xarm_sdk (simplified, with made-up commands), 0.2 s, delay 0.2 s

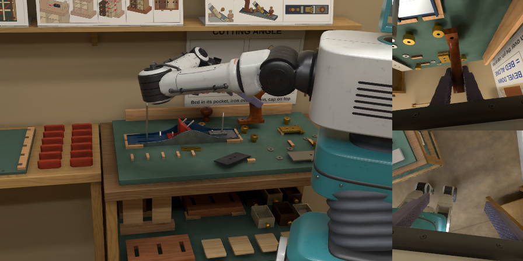R 269 -200 302, 0 0 -100, 0 -100 0, 128. L 483 338 117, 40 -71 -58, 88 48 1, 24. Base. Camera -977 162 682, 88 23 -42, 27 -96 4
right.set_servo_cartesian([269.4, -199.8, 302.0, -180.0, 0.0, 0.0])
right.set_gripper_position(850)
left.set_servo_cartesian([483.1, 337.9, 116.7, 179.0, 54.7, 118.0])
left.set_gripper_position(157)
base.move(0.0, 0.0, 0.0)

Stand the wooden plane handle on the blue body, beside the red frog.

right.set_servo_cartesian([269.4, -200.0, 301.8, -180.0, 0.0, 0.0])
left.set_servo_cartesian([465.7, 345.2, 128.2, 161.2, 39.2, 92.5])
left.set_gripper_position(0)
base.move(-0.2, -0.1, 0.0)
